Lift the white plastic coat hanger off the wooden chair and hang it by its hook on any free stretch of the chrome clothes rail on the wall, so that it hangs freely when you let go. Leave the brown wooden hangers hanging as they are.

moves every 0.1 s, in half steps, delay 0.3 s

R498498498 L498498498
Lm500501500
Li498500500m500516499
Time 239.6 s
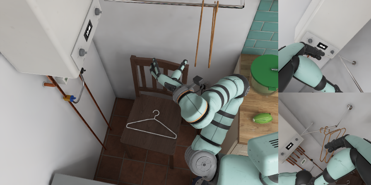C560 R619676371404521483486515598081t513490603i518589604m503590605e693732346 L505673372515512598599493485081t513510603i518411604m503411605e563709367

Li496500500m500537488
L497498496i496500500m501547468
Li497500500m502535463
Lm501515474
Lm501504489
Lm500501494
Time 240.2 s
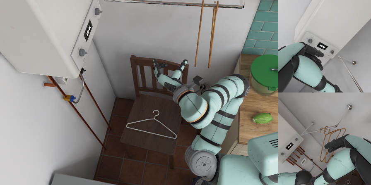C560 R619676371404521483486515598081t513490603i518589604m503590605e693732346 L505673372516512598599493485062t513510603i514411604m504460577e563709367

L498498498
L503508492495486509500t500494501i500505501m500500497
L510526487487464527500t500491500i500510498
L516538486484450536500t500488495i500513493e476596568
R498498500 L518540486481446538500t500487488i500513486e453606573
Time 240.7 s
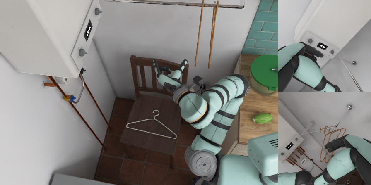C560 R619676371404521483486515598081t513490603i518589604m503590605e693732346 L505674371511514598599495490058t513509604i513413604m505464563e563711368

L516542488483444538500t500489487i500511489e434610567
L514544488487444539500t500490491i500510494e421614557
Re500500500 L512546485491446539500t501490496i501508499e408614543
L512546485495446542500t500495499i501505499m500500499
L514546486497444542500i500502500m500499500
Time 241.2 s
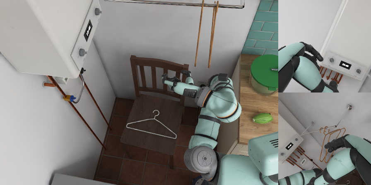C560 R620676371404520483486515598081t513490603i518589604m503590605e693732346 L508685368455521587587532537029t513490592i513434592m505464563e549739385

L514548488499444542500t500498500i500501500m500499500
L513550491503446543500m500500501
L511550491507448541500i500502500m500501500e345564461
L511550491509446541500t500493498i501509497m500501498e343534445
L511550489509446543500t500500499i500501500m500500499e357516433
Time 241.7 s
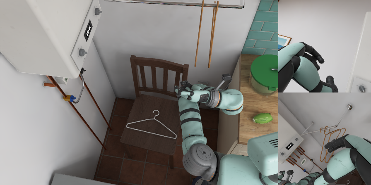C560 R619676371404521483486515598081t513490603i518589604m503590605e693732346 L511698364414495551539559571020t513483591i514439591m505463562e517767387

L511552489511446542500t500501500i499497501e378504427
L511552491513448540500t500502501m500500501e396494427
L511552491515448540500e410484427
L513554493515446540500e428478431
L513556493516446538500e439470434
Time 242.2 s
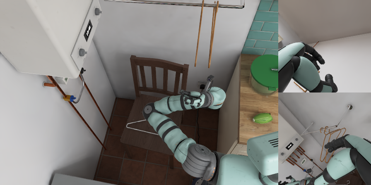C560 R619676371404521483486515598081t513490603i518589604m503590605e693732346 L515712360411454503475553581018t514482590i514440592m505463562e479771369

L513558493516446536500e451470440
L513562491518444534500e457474440
L515566492518444534500
L517570492518444532500
L519578492521442529500
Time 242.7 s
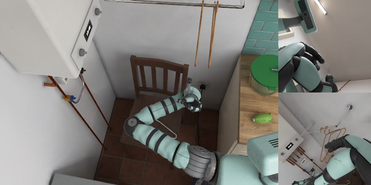C560 R619676371404521483486515598081t513490603i518589604m503590605e693732346 L519728357446429455422523558018t514482591i514439592m505464562e463763350

L523590495523442525500
L529602497526446519500
L530610500532456516500
L530610506536466516500
L527610511544476519500
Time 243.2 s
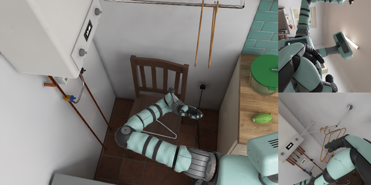C560 R619676371404521483486515598081t513490603i518589604m503590605e693732346 L527753355498433426401492510018t514482591i514439592m505464562e457757339

L522608515551482526500
L514598516556484533500
L506586515556484537500
L498574516556480539500
L492566515556474539500
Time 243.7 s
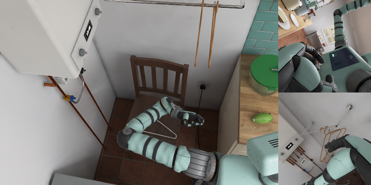C560 R619676371404521483486515598081t513490603i518589604m503590605e693732346 L534785359527472408405474480018t514482591i514439592m505464562e458764341

L488564513554470537500
L484562514552466534500
L480562516551464532500
L476564517551462530500
L471570523553462527500
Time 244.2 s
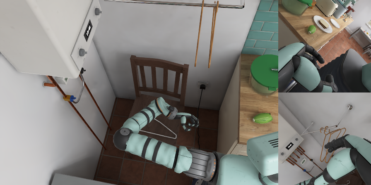C560 R619676371404521483486515598081t513490603i518589604m503590605e693732346 L532807364549531419427464442018t514482591i514439592m505464562e456751334

L464578528555464527500
L458586533553470527500
L453592541547478526500
L454594549541484527500
L459594556537490531500
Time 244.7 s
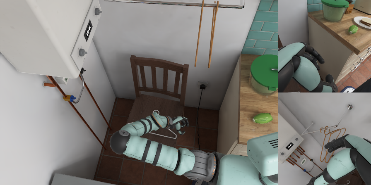C560 R619676371404521483486515598081t513490603i518589604m503590605e693732346 L523829373556574463458486410018t514482591i514439592m505464562e455744328

L469594561534496534500
L478592566533498540500
L486590569533496546500
L495588574532492552500
L503586575532488556500
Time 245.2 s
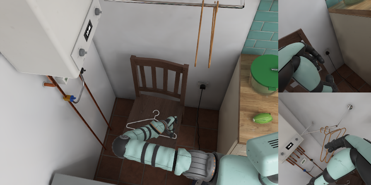C560 R618676371404521483486515598081t513490603i518589604m503590605e693732346 L511856390532595496466508406018t514482591i514439592m505464562e455764334

R503496494 L507582573531488560500
L512576568525488557500
L517566560520488553500
L518558554516490548500
L516552550513492544500
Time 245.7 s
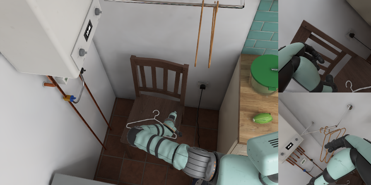C560 R619676371404521483486515598081t513490603i518589604m503590605e693732346 L509880412482596523468517407018t514482591i514439592m505464562e470786351

L514536534508494531500
hold
L506500501
hold
L502498498
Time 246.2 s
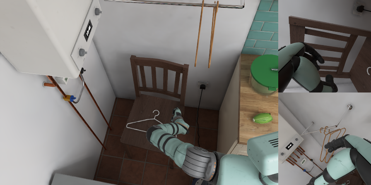C560 R619676371404521483486515598081t513490603i518589604m503590605e693732346 L510891423451582530469515406018t514482591i514439592m505464562e486802357

hold
hold
L504494498
hold
hold
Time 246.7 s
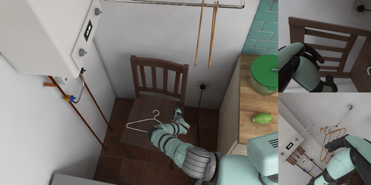C560 R619676371404521483486515598081t513490603i518589604m503590605e693732346 L511891423452582530469516406018t514482591i514439592m505464562e487802357

hold
R500500496 L500500498
R500508498e509506491 L500508498e497522488
R500518498e514514486 L500518498e495542477
R502528498e514524488 L500528496e493554475
R502536498e511532489 L500534498e495560475
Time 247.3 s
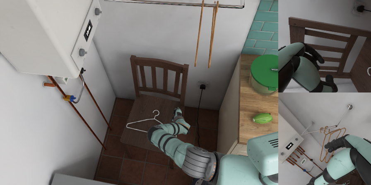C560 R619677371404521483486515598081t513490603i518589604m503590605e694733345 L511892423452582530469516406018t514482591i514439592m505464562e487804356

R500544498e513540491 L498544498e499566476
R500548498e513542493 L498548498e503568476
R500544498e511540495 L500546498500500500500e504562480
R500538498e508538499 L500538498e502554486
R500534496e506534501 L500534498e499550490
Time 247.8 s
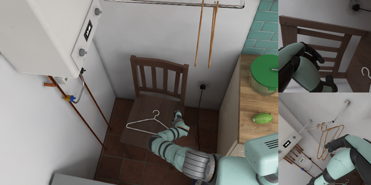C560 R619689372404521483486515598081t513490603i518589604m503590605e697742342 L511904423452582529469515406018t514482591i514439592m505464562e486821349

R500536496e506536501 L500536498e499550490
R500536498e504536502 L500536498e499550490
R500536498e506538503 L500536498e499552490
R500540498e506540503 L500538498e501554490
R500538498498500500500e505540505 L500536498e499552490
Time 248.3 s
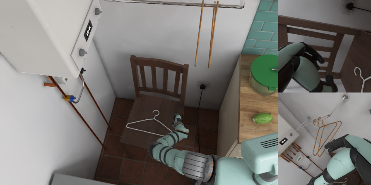C560 R619700372404521483486515598081t513490603i518589604m503590605e699752342 L511916422452583529469515406018t514482591i514439592m505464562e486835345

R500538498e505538507 L500538498e501552490
R500536498e505538507 L500538498e501550492
R500536498e505540507 L500536498e501550492
R500538496e507540507 L500538498e503552490
R500536496e505538507 L500536498e501552490
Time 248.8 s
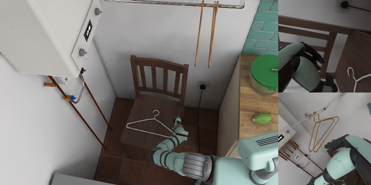C560 R619712372404521483486516598081t513490603i518589604m503590605e701763343 L511927422452582529469515406018t514482591i514439592m505464562e486849343

R500536496e505540507 L500536498e501552490
R500538496e507542509 L498538498500500502500e503554488
R500538498e505540509 L500536500e505554489
R500536496e505540509 L500536500e506554487
R501536494e505538509 L500536498e506556485
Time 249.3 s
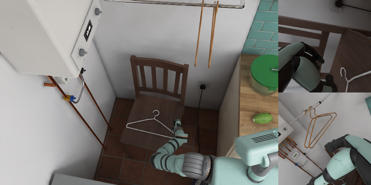C560 R619723372404521483486516598081t513490603i518589604m503590605e702773345 L511938422451582529469515406018t514482591i514439592m505464562e486863340

R499534494e505536509 L500532500e506556483
R499526494502500500500e501532510 L500526500502500500500e504554482
R499516492e501522508 L500516500e508546481
R499506492e502512502 L500506500502500500500e515532480
R499498492e502502498 L500498500e514514488
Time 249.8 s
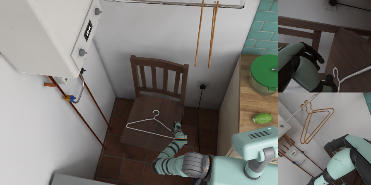C560 R619733372404521483486515598081t513490603i518589604m503590605e704783347 L511948423451582529469515406018t514482591i514439592m505464562e487878335

hold
hold
hold
hold
L481506492495500491500
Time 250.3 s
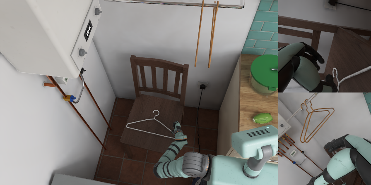C560 R619733370404521483486515598081t513490603i518589604m503590605e704783347 L511948423451582530469515406018t514482591i514439592m505464562e489882332

L459514485490500483500
L450520484486500478500
L448526482485500474500
L454530484483500472500
L459532487481500472500
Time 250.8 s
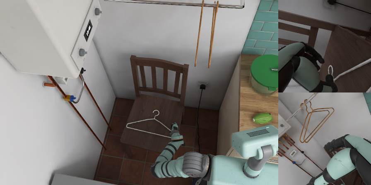C560 R619733371404521483486515598081t513490603i518589604m503590605e704784347 L504952420460589524470512405018t514482591i514439592m505464562e483878332

L467532490481500470500
L473534493481500470500
L479536493481500470500
L482536496483500472500
L484538498490500483500
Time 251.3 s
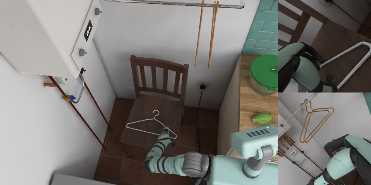C560 R619733371404521483486515598081t513490603i518589604m503590605e704784347 L495962417486599509473505404018t514482591i514439592m505464562e475869341

L490540499
L498536498
L502528496
L502522496
L502516498
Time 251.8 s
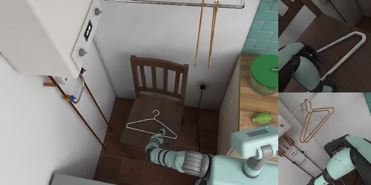C560 R619733371404521483486515598081t513490603i518589604m503590605e704784347 L492973416500600501473501404018t514482591i514439592m505464562e481870352

L500508498
L500502496498500500500
hold
Li500501501
Lt501497500i500502501
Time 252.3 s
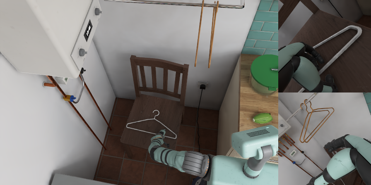C560 R619733371404521483486515598081t513490603i518589604m503590605e704784347 L492977416500600501473501404018t514482590i514439591m505464562e485872354

Lt501495500i501504501
Li501505501
hold
Li500504500
Lt500499500i500504500
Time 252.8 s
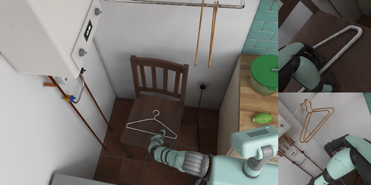C560 R619733371404521483486515598081t513490603i518589604m503590605e704784347 L492977416501600500473501404013t514478590i514442591m505464562e485872354

Lt500498500i500504501
Lt500497500i500504501
Li500504501
Lt500497500i500504500
Lt500497500i500504500
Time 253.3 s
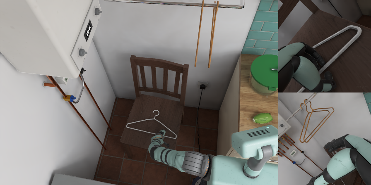C560 R619733371404521483486515598081t513490603i518589604m503590605e704784347 L492977416501600500473500404007t514475590i515447591m505464562e485872354

Li500504501
Lt500498500i500504501
Lt500497501i500504501
Lt500496500i500504500
Lt500498499i500502499
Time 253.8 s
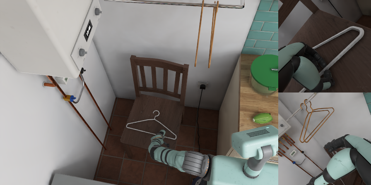C560 R619733371404521483486515598081t513490603i518589604m503590605e704784347 L492977416501600500473500404000t514472590i516453591m505464562e485872355

Lt502491494i502509494m500500498
Lt503484490i504515489m500500497
Lt503482488i504517488
L500492496t503481488m500500497
L500484496
L502478498m500500497
R500498496 L502474498i504517487
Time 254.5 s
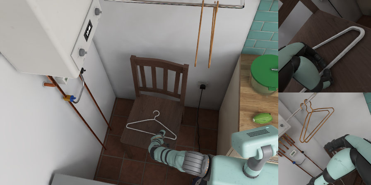C560 R619734371404521483486515598081t513490603i518589604m503590605e704784347 L492977416500600500473500404000t515470590i516454591m505464559e484872354

L504468497
L506462497m500500498
L513454495
L519444496
L529438493m500499498
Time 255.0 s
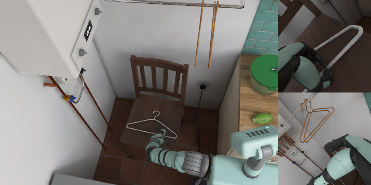C560 R619734371404521483486515598081t513490603i518589604m503590605e704784347 L493970416500600500473500404000t515470590i516454591m505464556e477867351

L541438491
L552444488
L558454487
L556470489e501502494
L546482489e504508498
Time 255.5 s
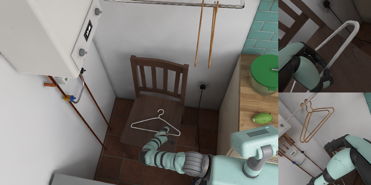C560 R619734371404521483486515598081t513490603i518589604m503590605e704784347 L502954414500600500473500404000t515470590i516454592m505463553e470860345

L527490493e504508498
Le502504500
hold
hold
hold
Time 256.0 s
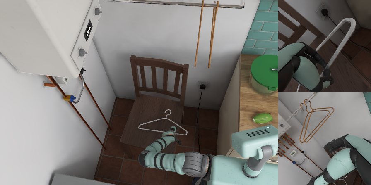C560 R619734371404521483486515598081t513490603i518589604m503590605e704784347 L512950412500600500473500404000t515470590i516454592m505463553e470861343

hold
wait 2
L495470495506504497500
L491440491511506491500
L490416485516510486500
L486402484520512482500
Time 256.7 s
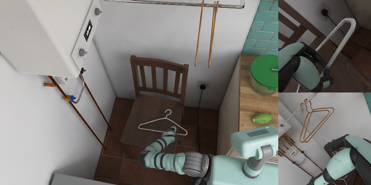C560 R619734371404521483486515598081t513490603i518589604m503590605e704784347 L512950412501600501473501404000t515470590i516454592m505463553e468860342

L484396484522514481500
L484392484522514481500
L484390486525514479500
L483392488525516477500
L483392488525516477500
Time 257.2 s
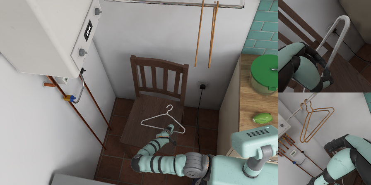C560 R619734371404521483486515598081t513490603i518589604m503590605e704784347 L508925409516597517464521409000t515470590i516454592m505463553e458843330

L485392490527516477500
L485394492527516477500
L485394494527516475500
L484396496527516475500e500484468
L486396496527516475500e501494474
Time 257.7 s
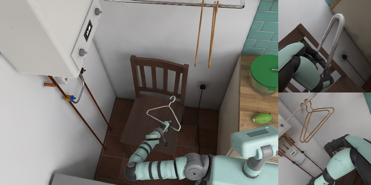C560 R619734371404521483486515598081t513490603i518589604m503590605e704784347 L504896407538586534459548422000t515469590i516455592m505463553e455830317

L488396499527516475500e500498482
L488396503527516477500e499504490
L489396505527516477500e500506498
L491394505527516475500e499508506
L493394507527516475500
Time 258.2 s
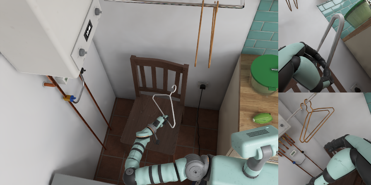C560 R619734371404521483486515598081t513490603i518589604m503590605e704784347 L501867407561566545462573443000t515469590i516455592m505463553e455826311

L495392509527514477500
L497390512525514477500
L496392514525514477500
L498392516525514479500
L500390516522514481500t502482489i504517486
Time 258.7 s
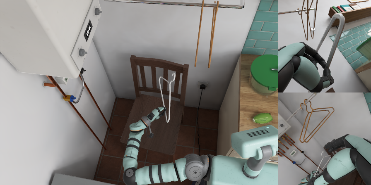C560 R619734371404521483486515598081t513490603i518589604m503590605e704784347 L500838410578540547473591468000t515469590i516455591m505463553e455827314

L502390516520512480500
L504392517520510482500
L506392519518510484500
L506390519516508484500
L506390517514506486500
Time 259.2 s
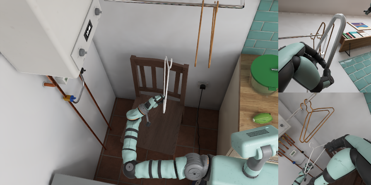C560 R619734371404521483486515598081t513490603i518589604m503590605e704784347 L499809415589516542487599489000t515470590i516455591m505463553e454827326

L506392517511506489500
L506390515507504493500
L507390511
L507388511
L507390513
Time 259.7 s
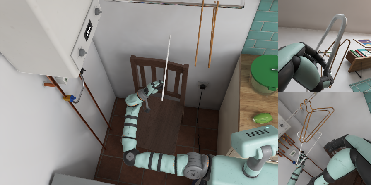C560 R619734371404521483486515598081t513490603i518589604m503590605e704784347 L501779421594501535498600502000t515470590i516455592m505463553e456817339

L507396513
L507404511
L507416511
L505428509
L503440506
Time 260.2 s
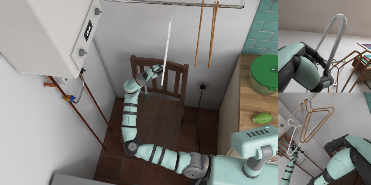C560 R619734371404521483486515598081t513490603i518589604m503590605e704784347 L502751425594501535498600503000t515470590i516455592m505463553e460800346

L503454504
L504474500
hold
hold
hold
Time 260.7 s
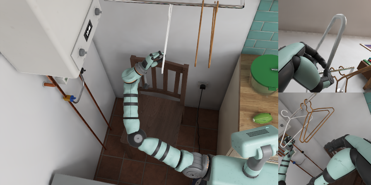C560 R619734371404521483486515598081t513490603i518589604m503590605e704784347 L503735427594500535499600503000t515470590i516455592m505463553e466788350

hold
hold
L503496494
L503496492
hold
hold
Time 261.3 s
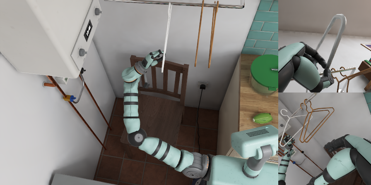C560 R619734371404521483486515598081t513490603i518589604m503590605e704784347 L503735428593500536499600503000t515470590i516455592m505463553e465789350

hold
L505498507498498498500
L508500517495496495500
L508500521493494495500
L507498523493494495500
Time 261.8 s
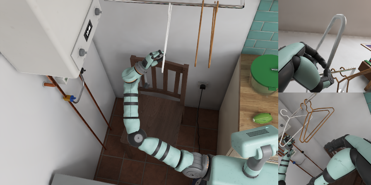C560 R619734371404521483486515598081t513490603i518589604m503590605e704784347 L503735428593499536500600502000t515470590i516455592m505463553e465788350

L507498525495494495500
L507500525497496496500
L505502523
L506502519
L504504515
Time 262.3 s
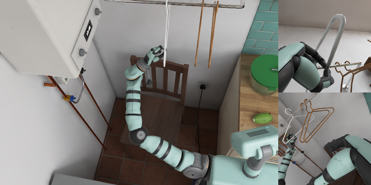C560 R619734371404521483486515598081t513490603i518589604m503590605e704784347 L504736436591498540504600496000t515470590i516455592m505463553e468784352

L505506513
L503508510
L503508508
L503508506
L503510506
